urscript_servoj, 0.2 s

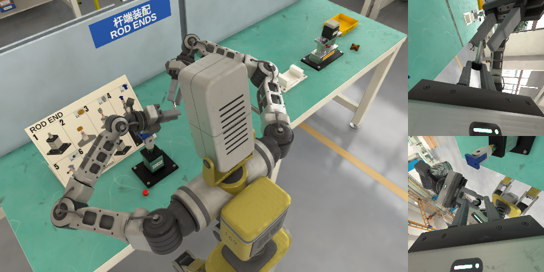R joints 93 44 -73 85 -32 91 40, 404 -94 318, -43 75 -51, -1 -57 -82, 36. L joints 74 35 -59 113 -61 50 35, 360 -63 298, -16 -94 -31, -44 -22 87, 20. Torso joints 352. Base. Camera -299 364 1100, 50 -41 -76, -66 -75 -2
servoj([1.6315, 0.7631, -1.2659, 1.4801, -0.5533, 1.5808, 0.6989]) # right
rq_move(172) # right
servoj([1.2880, 0.6058, -1.0296, 1.9638, -1.0708, 0.8709, 0.6129]) # left
rq_move(208) # left
set_torso([0.352])
set_base([0.000, 0.000, 0.0000])

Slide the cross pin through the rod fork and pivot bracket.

servoj([1.6624, 0.7825, -1.2595, 1.4521, -0.5745, 1.6020, 0.7058]) # right
servoj([1.1933, 0.7161, -1.0073, 2.1058, -1.0720, 0.7740, 0.6440]) # left
rq_move(255) # left
set_base([0.000, 0.000, -0.0002])
